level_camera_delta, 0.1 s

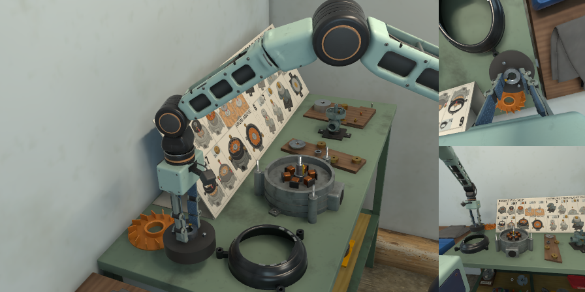R -115 704 868, 0 100 0, -47 0 -88, 41. Base. Camera 807, -3 50 87, 100 6 0

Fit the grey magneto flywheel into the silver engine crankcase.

R524473520500518500487 B500500500
